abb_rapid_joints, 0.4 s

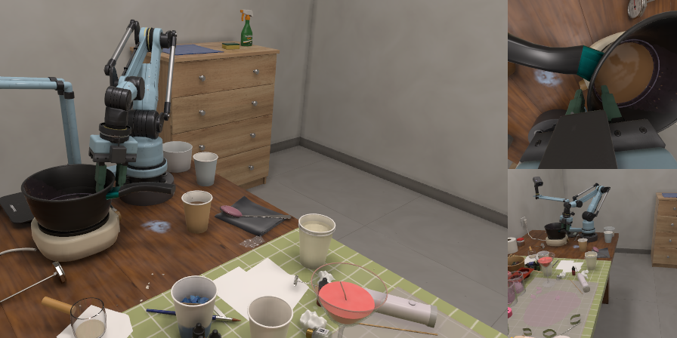R joints 42 -35 110 -8 84 -32, 140 -166 120, -1 -18 -98, -16 -97 17, 33. Camera 1024 -524 578, -67 62 -40, 66 75 5
MoveAbsJ [42.0,-34.9,109.6,-8.0,83.8,-32.2], vmax, fine, tool0;
g_MoveTo 33.5;

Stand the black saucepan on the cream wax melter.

MoveAbsJ [38.7,-40.2,92.3,-8.7,84.5,-29.0], vmax, fine, tool0;
g_MoveTo 73.4;
